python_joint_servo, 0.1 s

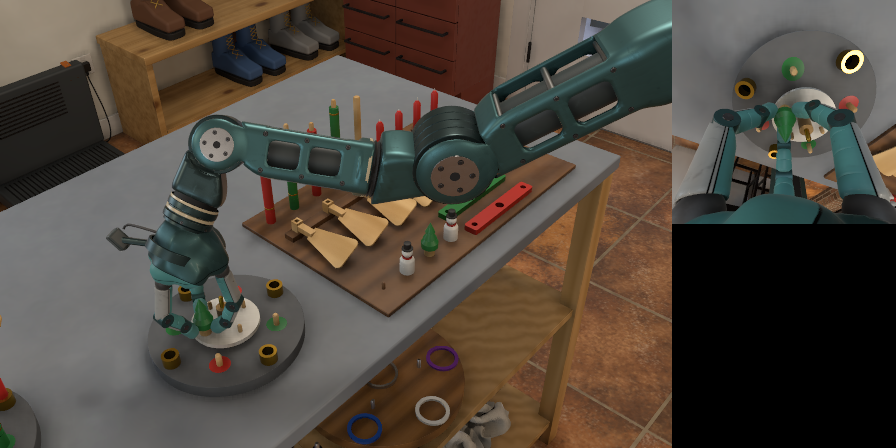R joints -57 51 51 29 -75 131, 366 532 56, 1 0 -100, 26 -97 0, 20, tips 0 -18 152, 17 10 152, -16 9 153. Torso joints 635. Base. Camera -298 685 690, 70 -38 -60, -51 -86 -5
arm.servo_j([-0.993, 0.898, 0.889, 0.514, -1.305, 2.283])
arm.gripper.move(0.020)
arm.move_thumb(0.000, -0.018, 0.152)
arm.move_index(0.017, 0.010, 0.152)
arm.move_middle(-0.016, 0.009, 0.153)
torso.move(0.635)
base.move(0.000, 0.000, 0.000)

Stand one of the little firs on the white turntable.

arm.gripper.move(0.021)
arm.move_thumb(0.000, -0.019, 0.152)
arm.move_index(0.018, 0.010, 0.152)
arm.move_middle(-0.017, 0.009, 0.153)
